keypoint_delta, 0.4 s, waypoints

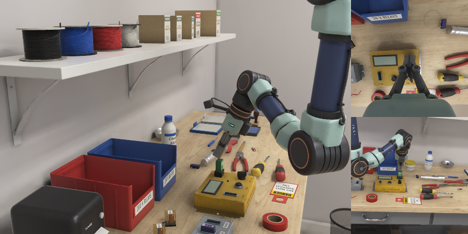R 128 398 1087, -38 91 15, 37 0 93, 0. Base. Camera 517, 0 26 97, 100 0 0

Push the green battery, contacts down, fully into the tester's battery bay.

R500508499499501496502501504 B500500500
